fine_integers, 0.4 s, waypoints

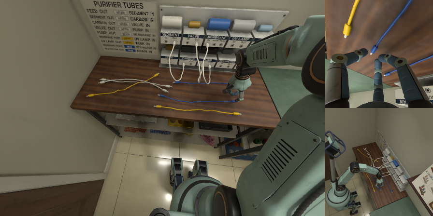R 464 -156 56, 3 -31 -95, 99 11 0, 18, tips 0 -38 147, 7 4 146, -6 1 145. Base. Head 6 60. Camera 45 216 566, 49 5 -87, 10 -100 0
46410,-15618,5647,19281,21585,-3096,1836,0,-3755,14655,650,357,14557,-643,133,14504,0,0,0,981,10518

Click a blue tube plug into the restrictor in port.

46450,-15977,4553,19163,21617,-3102,1455,0,-3727,14672,364,223,14416,-412,182,14416,-4,18,-1,975,10502
